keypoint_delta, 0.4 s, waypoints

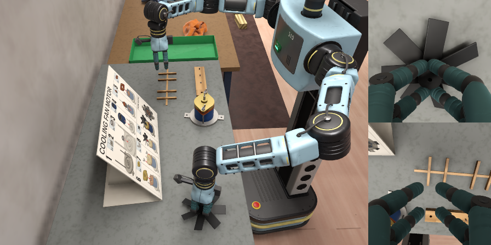R -113 680 1027, 0 100 0, -12 0 99, 13, tips 19 -15 131, 19 15 131, -19 15 131, -19 -15 131. L 35 836 471, 0 100 0, 34 0 94, 0, tips 20 5 130, 19 -9 131, -19 -6 130, -19 8 129. Base. Camera 866, -2 70 71, 100 3 0

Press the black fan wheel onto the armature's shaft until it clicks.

R500500499500500496499500505t500500500i500500500m500500499r500500500 L500484503500500501500500501t499494497i500510496m500507497r500494498 B500500500
